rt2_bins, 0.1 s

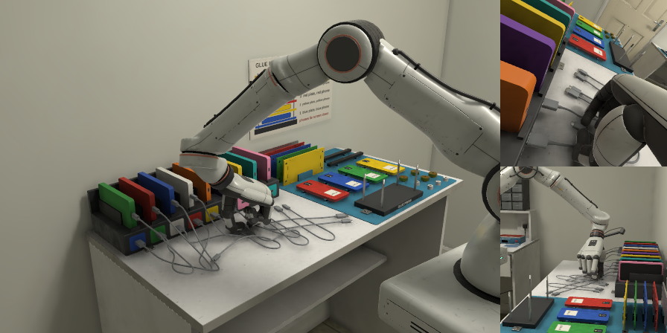R 656 155 -3, 10 -4 -99, -7 -100 4, 0, tips 24 52 154, 26 80 156, 9 62 100, -14 57 90, -30 56 81. Base. Camera -288 748 572, 79 -51 -34, -55 -84 -2

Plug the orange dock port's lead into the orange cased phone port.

0 128 128 128 128 128 128 255 128 130 127 128 126 127 128 128 128 128 128 128 128 128 128 128 128 128
